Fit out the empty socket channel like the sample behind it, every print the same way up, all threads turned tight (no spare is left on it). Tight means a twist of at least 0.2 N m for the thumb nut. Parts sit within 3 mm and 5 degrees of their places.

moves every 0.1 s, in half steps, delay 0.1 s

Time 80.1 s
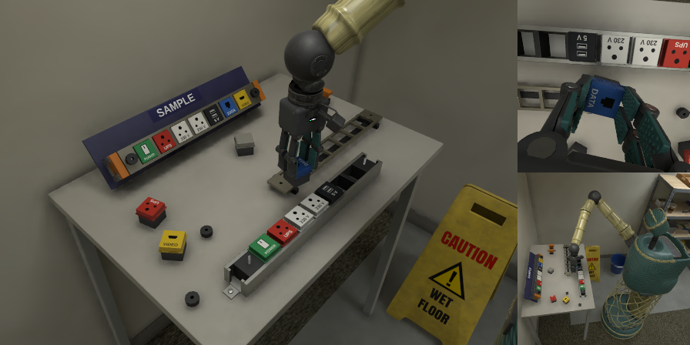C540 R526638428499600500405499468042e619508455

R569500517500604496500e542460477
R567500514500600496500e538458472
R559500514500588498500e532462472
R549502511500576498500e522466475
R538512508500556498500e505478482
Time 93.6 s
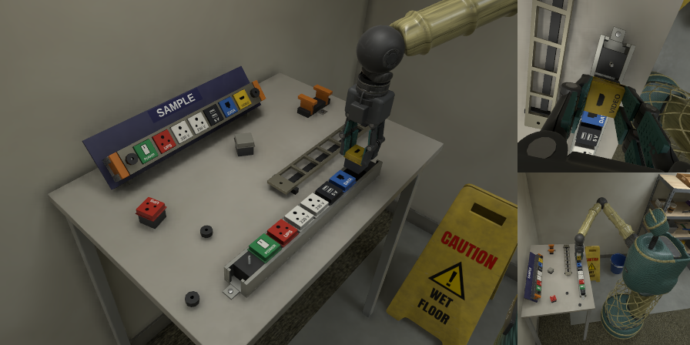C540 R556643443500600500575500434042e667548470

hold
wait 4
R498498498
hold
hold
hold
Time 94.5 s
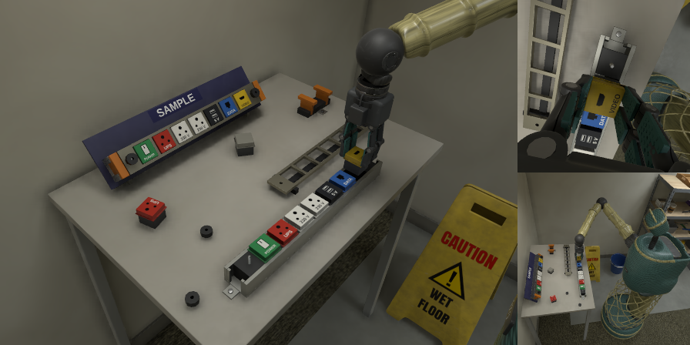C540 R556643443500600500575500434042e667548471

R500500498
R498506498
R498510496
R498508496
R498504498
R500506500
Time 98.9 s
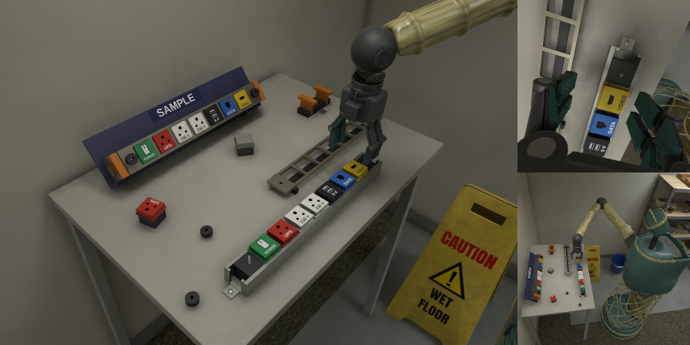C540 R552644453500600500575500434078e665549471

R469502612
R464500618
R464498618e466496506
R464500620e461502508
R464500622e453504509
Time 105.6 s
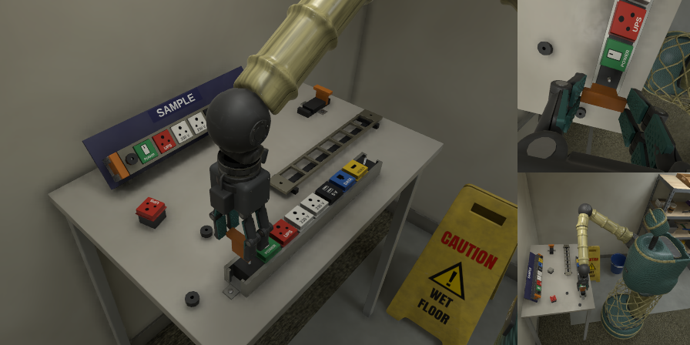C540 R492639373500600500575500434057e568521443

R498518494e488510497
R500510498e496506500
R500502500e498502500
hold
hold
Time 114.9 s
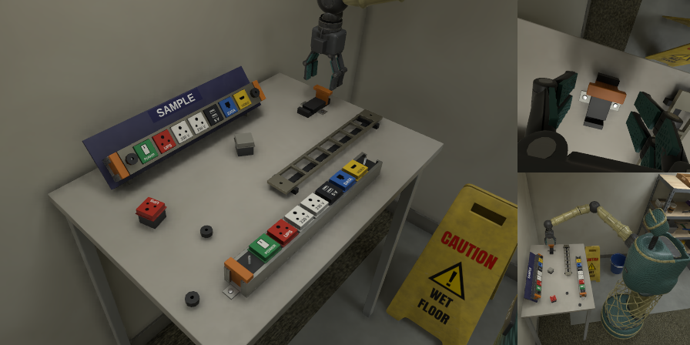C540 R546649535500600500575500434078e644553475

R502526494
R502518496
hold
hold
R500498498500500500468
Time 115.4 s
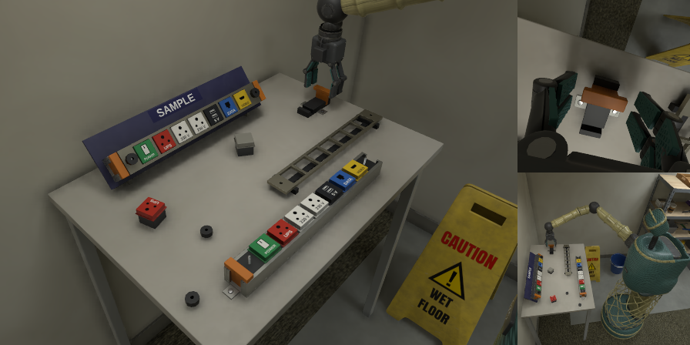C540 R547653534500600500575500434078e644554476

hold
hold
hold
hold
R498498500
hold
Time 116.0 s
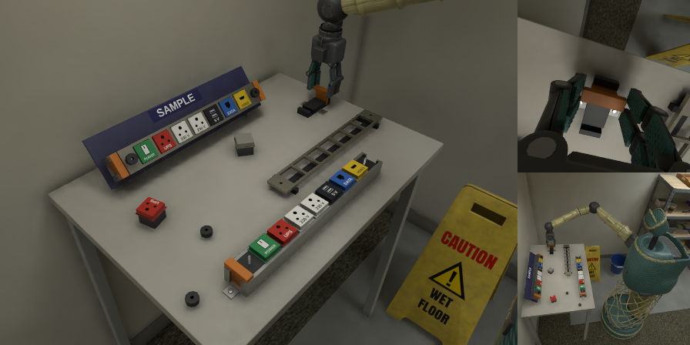C540 R547653534500600500575500434057e644554476

hold
R500498498
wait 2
R500492498
R500480498
R500460498
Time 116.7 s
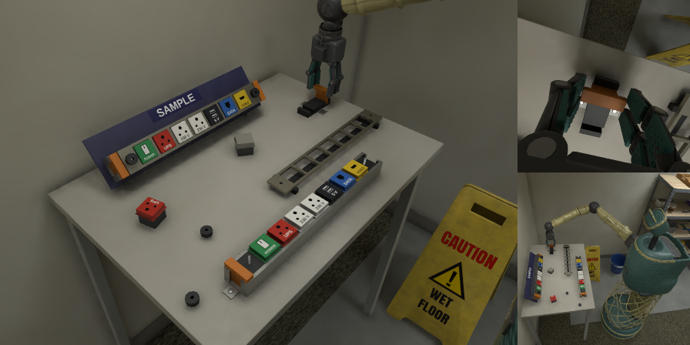C540 R547652534500600500575500434057e644554475

R500442494e516486495
R503434486
R506440472
R511460449
R517480425
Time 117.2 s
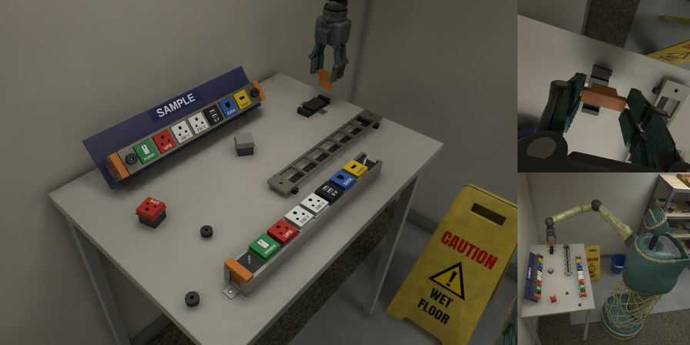C540 R548637528500600501575501434057e651548473

R524492403e565502490
R529496388e573508489
R532500378e569512488
R532500374e563516488
R532500372e563516486
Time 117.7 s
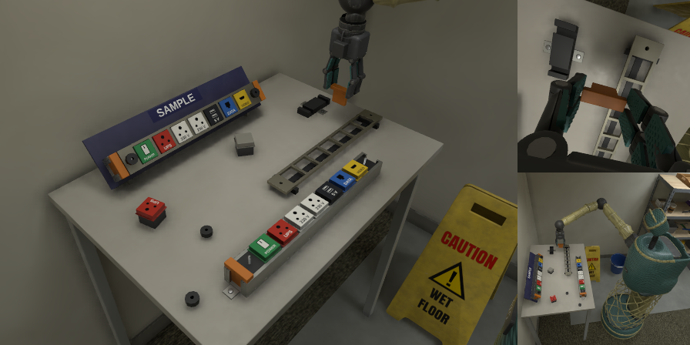C540 R556637499500600501575501434057e670550470

R532500372e555520488
R532498374e547524489
R532500378
R529502392
R524504407
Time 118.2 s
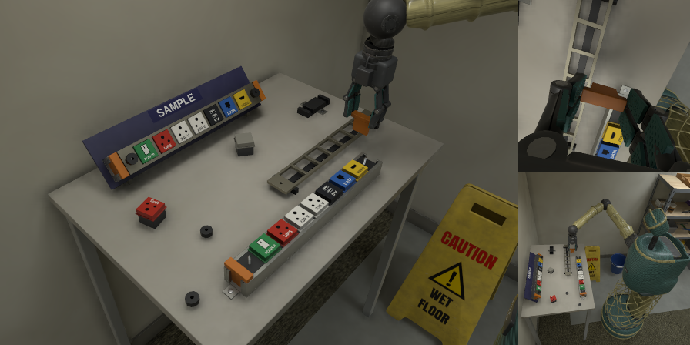C540 R564637466499600501575501434057e683556467

R516514433
R511522455
R506524476
R501520490
hold
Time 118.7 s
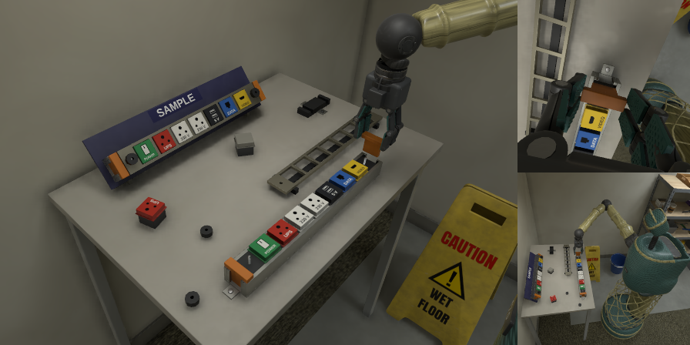C540 R567642456500600500575500434057e684557467

R500504498
hold
hold
hold
R500502500
R502508500
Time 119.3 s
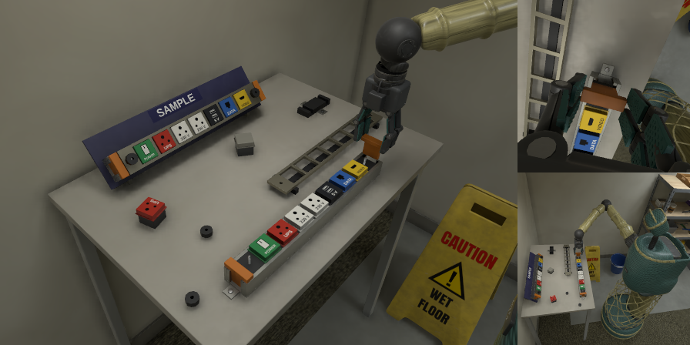C540 R567642456500600500575500434057e684558467

R502508500
R502506498
R500506498
R498508498
R498508498
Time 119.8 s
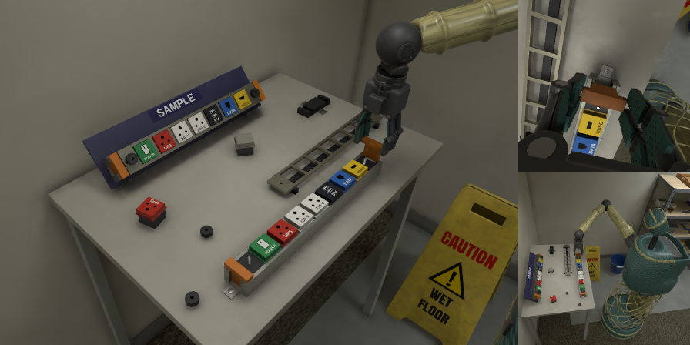C540 R568645456500600500575500434057e684558467

R500508500
R500512500
R500514500
R500516500
R500518500
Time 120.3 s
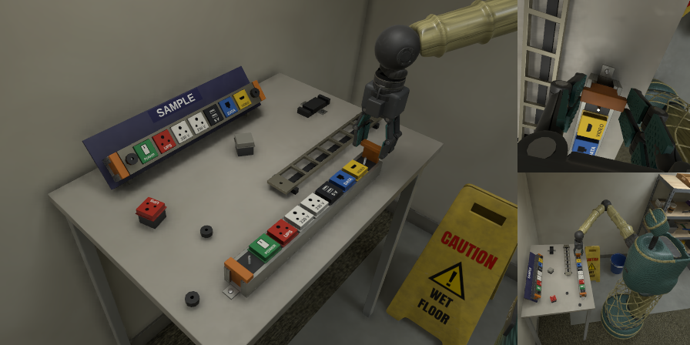C540 R567647456500600500575500434057e683558467

R500520500
R502520500
R502520500
R500522500
R500522500
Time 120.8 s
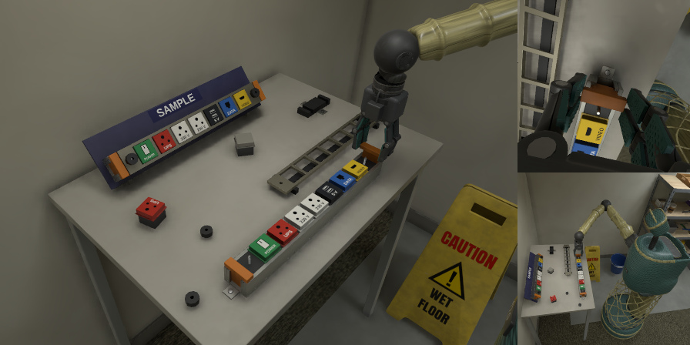C540 R567649456500600500575500434057e683558468

R500522500
R502522500e500508502
R502522500e500508502
R502522500e496506502
R500522500e494504504
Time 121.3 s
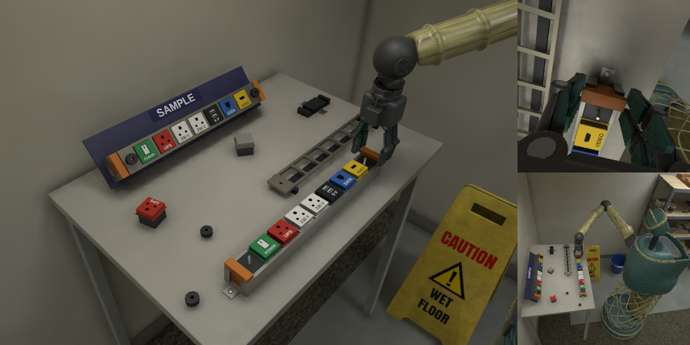C540 R567652456500600500575500434057e682559468

R500522500
R500520500
R500520500
R502524500
R498502502
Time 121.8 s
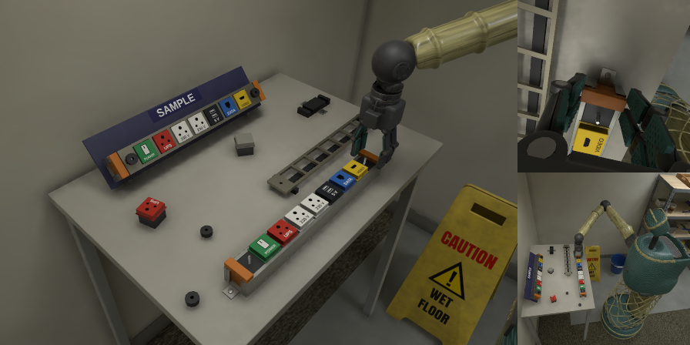C540 R567654456500600500575500434057e681559468

R500502500
hold
hold
hold
hold
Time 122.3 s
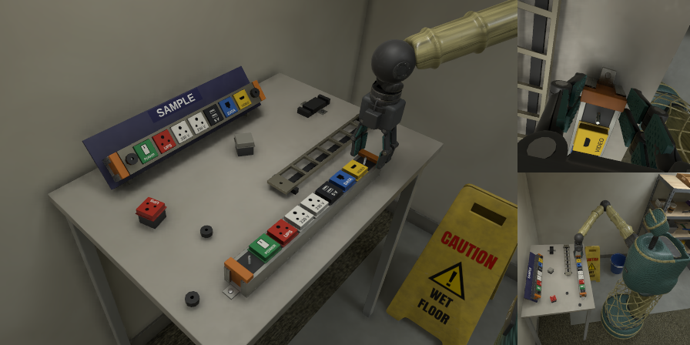C540 R567654456500600500575500434057e681559468

R500502500500500500513
hold
hold
hold
R500498498
R500494498
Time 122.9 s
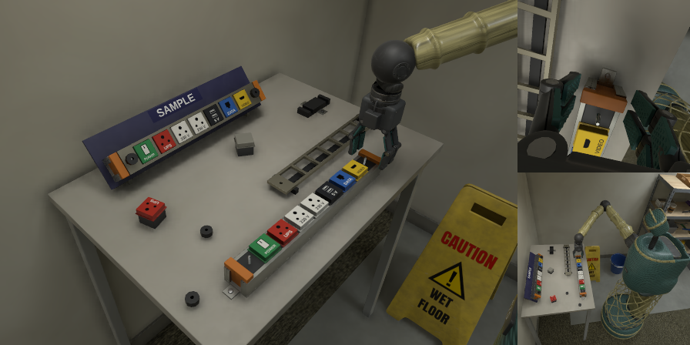C540 R567654456500600500575500434070e682559468

R500486500500500500508
R498472502
R494458504
R481458515
R464470528
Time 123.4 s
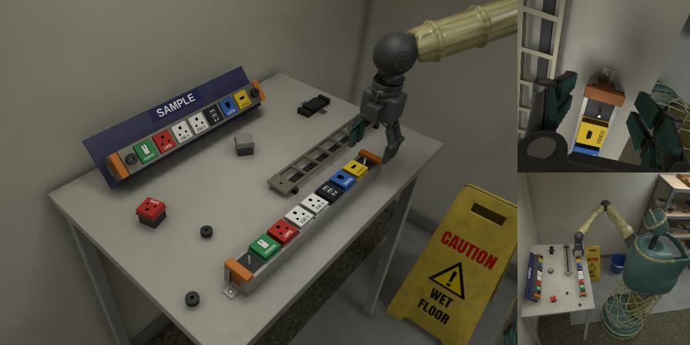C540 R566646457500600500575500434078e682557468

R449486543
R436496554e429468515
R434502556
R438508552
R453518541
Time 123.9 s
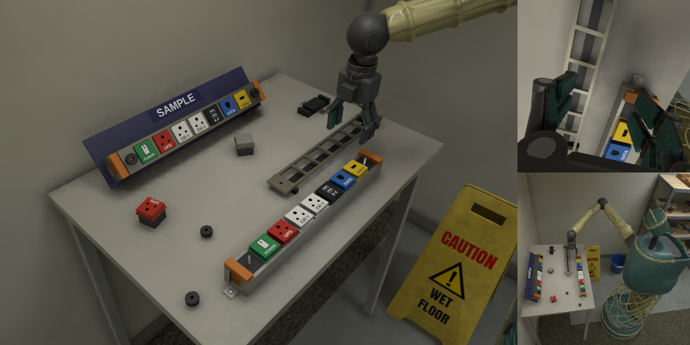C540 R552645470500600499575499434078e664548471

R468530526
R483534515
R494530506e488512505
R498518500e496514504
Re504504500
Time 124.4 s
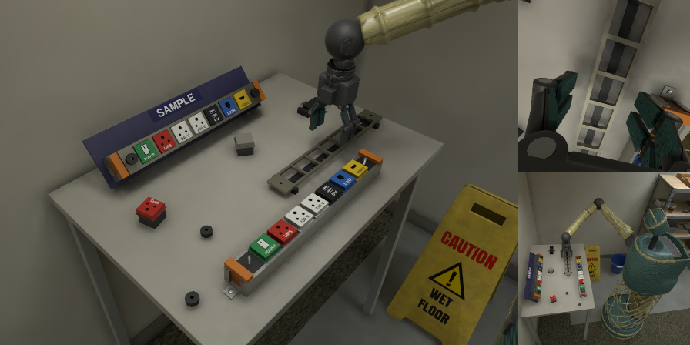C540 R545652475500600500575500434078e657549473

hold
hold
R500500498
hold
R500502498
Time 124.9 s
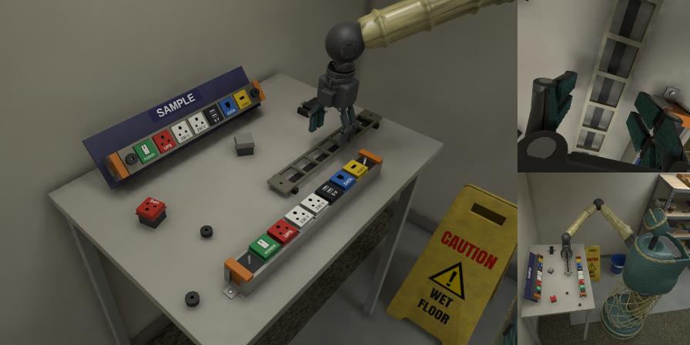C540 R545653475500600500575500434078e657549473

R500508496
R502518496
R502526496
R502530496
R502526496
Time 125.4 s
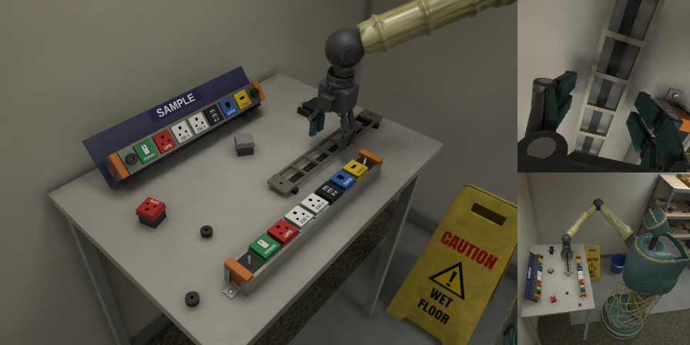C540 R546657475500600500575500434078e655550473

R502518496
hold
R500502498
R500500500500500500475
hold
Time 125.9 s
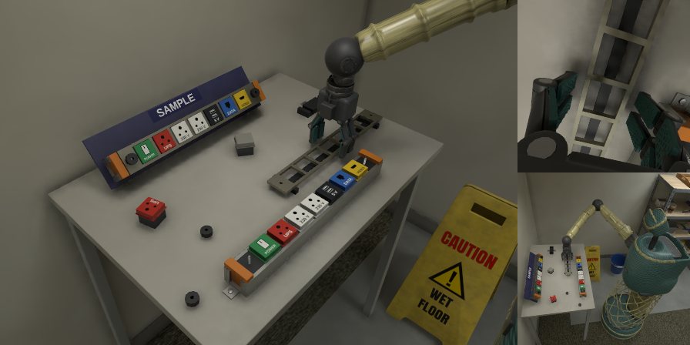C540 R546661474500600500575500434078e655550474

R498498498
R498498498
hold
R500498498500500500493
R500498498500500500504
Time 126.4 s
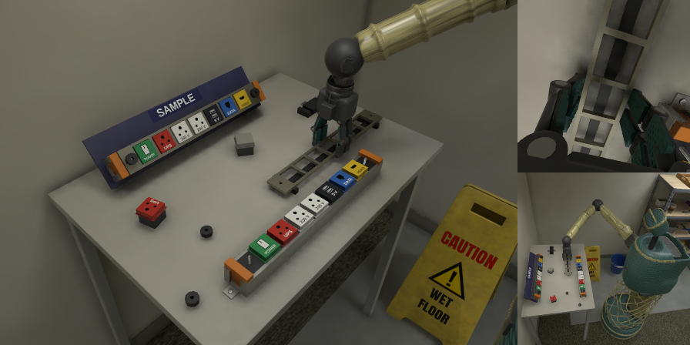C540 R546661474500600500575500434058e655550474

hold
hold
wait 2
R498492500e506504500
R498482500
R500464498
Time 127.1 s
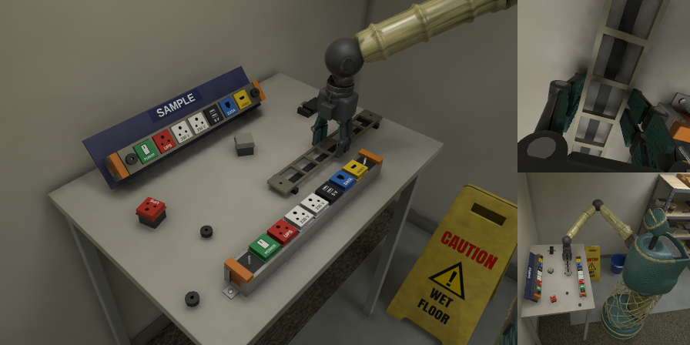C540 R546660474500600500575500434058e656551473

R501446492
R495440482
R490448467e502484496
R484468445e488488499
R481486425
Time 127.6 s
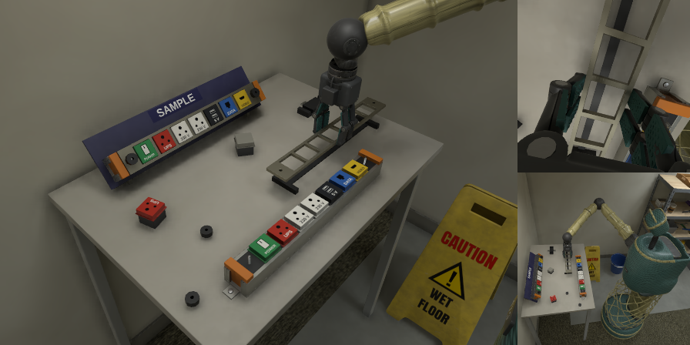C540 R545647469500600500575500434058e657546472

R474494406
R469496392500500500500e444472498
R468498384e434474498
R470498382e426472495
R470498384e420470493
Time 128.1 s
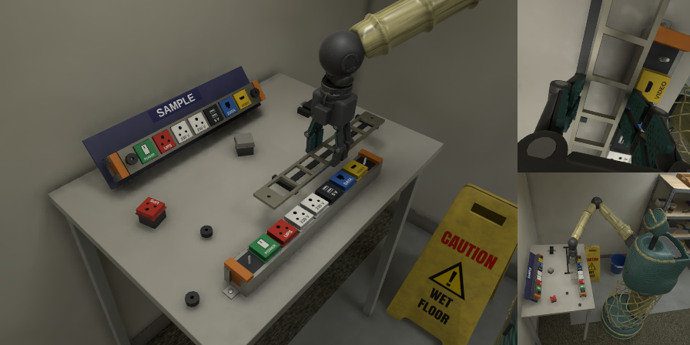C540 R537647442500600501575500433058e641538471

R471498390e420474491
R474498404e427480489
R479498424e441484490
R485498447e456490491
R492500467e472494494
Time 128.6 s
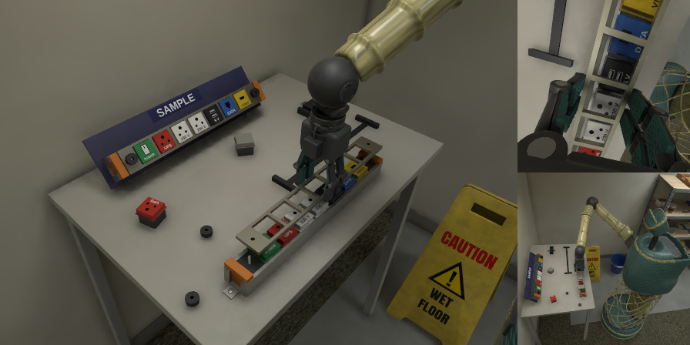C540 R530646416500600500575500434058e623533469

R495500484e486498497
R496500496500500500500e494500500
hold
R500498500
hold
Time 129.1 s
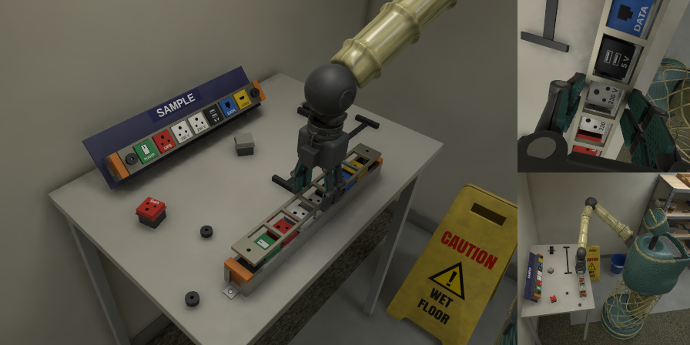C540 R530647414500600500575500434058e621532469

hold
hold
R500504498
R500508498
R500506500
R500504500
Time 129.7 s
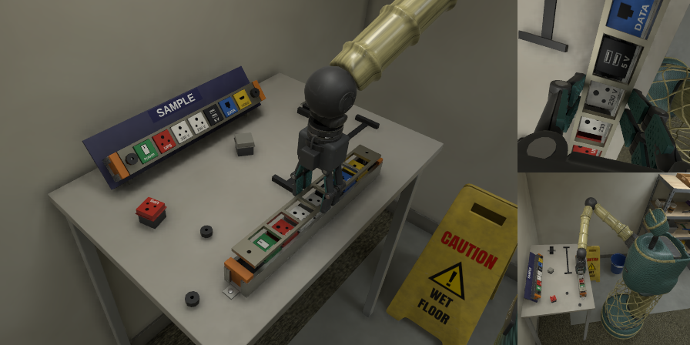C540 R530648414500600500575500434058e620533469

R500506498
R500508498
R500508500
R500508500
R500508500
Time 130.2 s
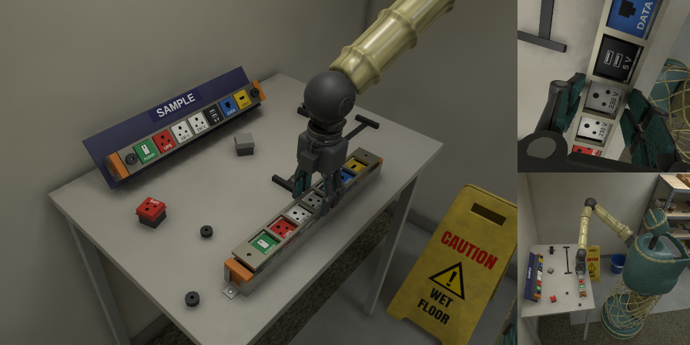C540 R530651414500600500575500434058e619534469

R500510498
R500510498
R500508500
R500508500
R500508498
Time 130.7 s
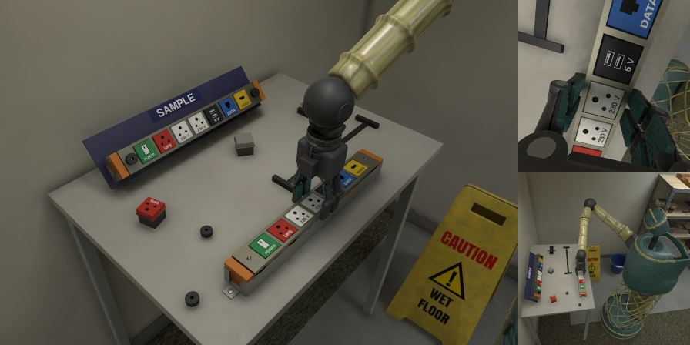C540 R530654414500600500575500434058e618535469

hold
R500502500
hold
hold
R500498500500500500500
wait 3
R498500498500500500512
hold
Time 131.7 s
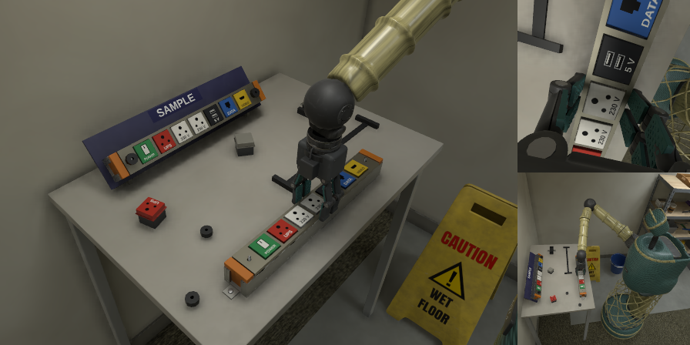C540 R530654413500600500575500434061e617535469

hold
hold
R502498500
R502492500
R500482498500500500474
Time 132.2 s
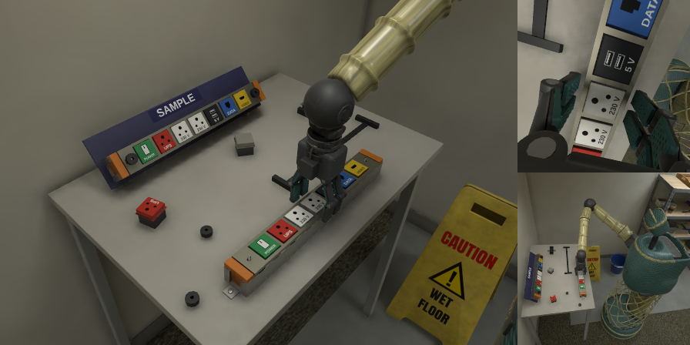C540 R530653414500600500575500434070e618535469

R496464496500498500500
R491454491500492500500
R477460478500482500500e485484491
R462476465502468500500e455492489
R441490450500452498500e419492481
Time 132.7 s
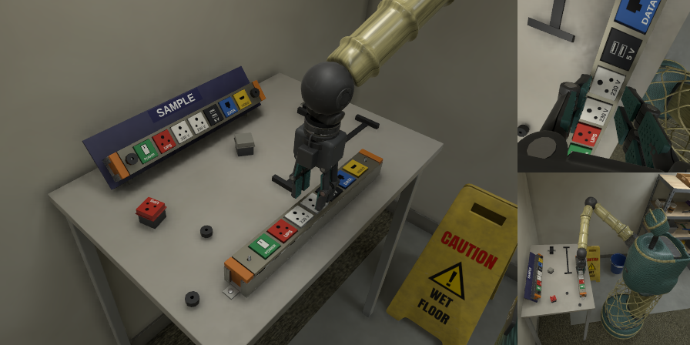C540 R525644409500600500583501445044e615530467

R426498435500440500500e398496473
R415500422500430500500e386502468
R409500418500424500500e382510464
R405500418498422502500e386514461
R405500416498422502500e391518457
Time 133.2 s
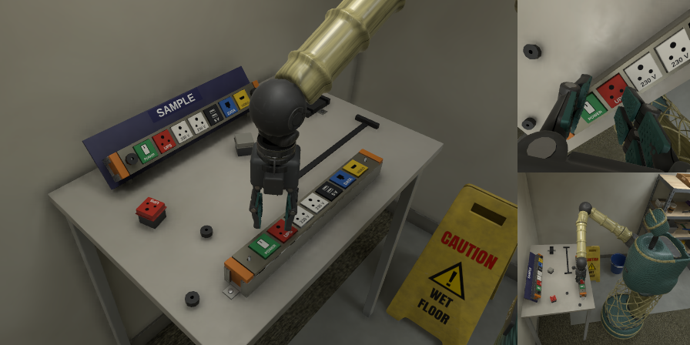C540 R502644389501600500600499507044e584531458

R405500416500422502500e393524453
R407500418500424502500e399528451
R413500424498428502500e411528452
R424504435498436502500e423530455
R439512448500450502500e438526462
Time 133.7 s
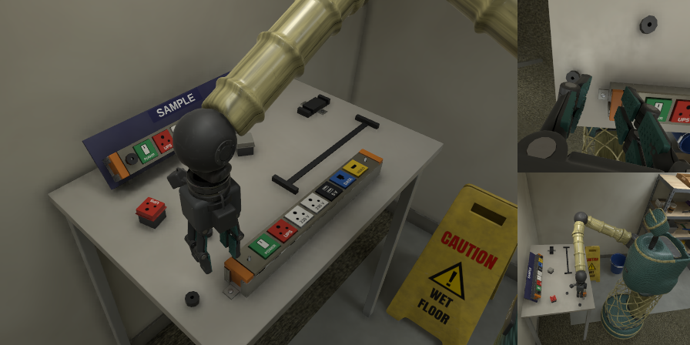C540 R478644368501600500573499568044e558538444

R458522463500466502500e454528473
R475536478500480502500e469532486
R489544491500490502500e482526495
R496538500e490522499
R500524500e496512502
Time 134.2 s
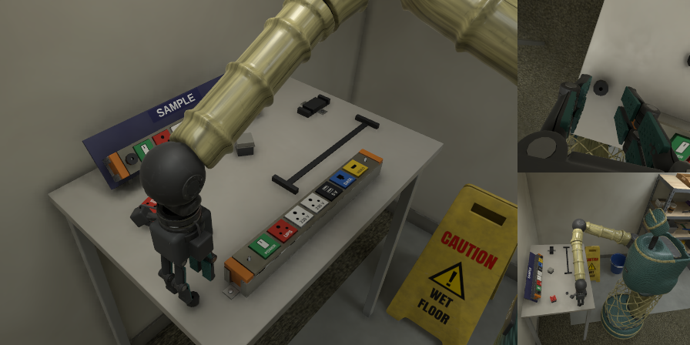C540 R472653362500600501559499581044e549545440

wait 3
R500500500
hold
hold
R502500500
hold
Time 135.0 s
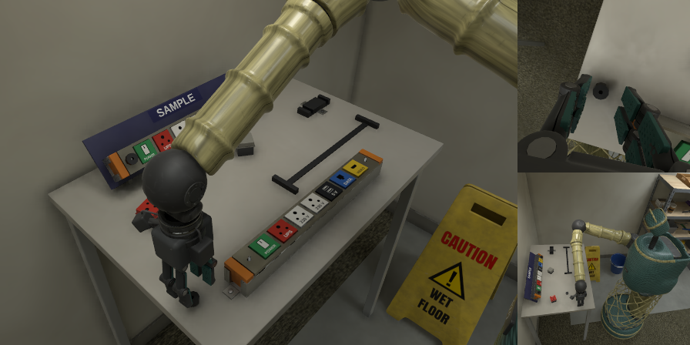C540 R472655362500600500559500581044e549546440

R500500500
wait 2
R500500500
R500504500
R500512498500502500500
R500522496
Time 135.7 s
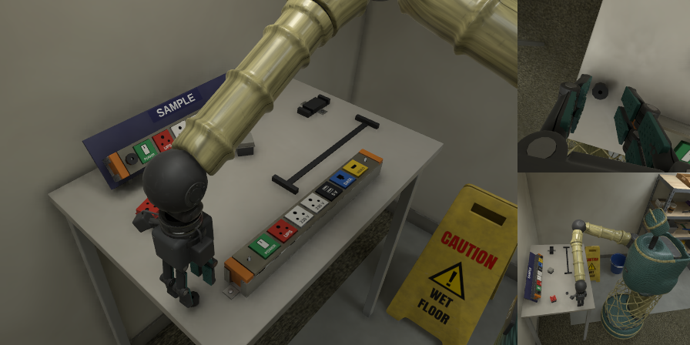C540 R472655363500600500559500580044e549546440

R498530494500502500500
R498532494500504500500
R500526494e492522499
R500518498e498518504
R500508500e500506502
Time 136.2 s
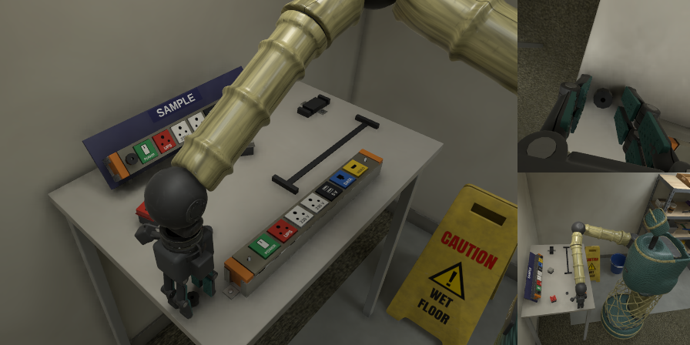C540 R472663361500600500561500579044e546551439

Re500498500
R500498498500500500474
hold
hold
hold
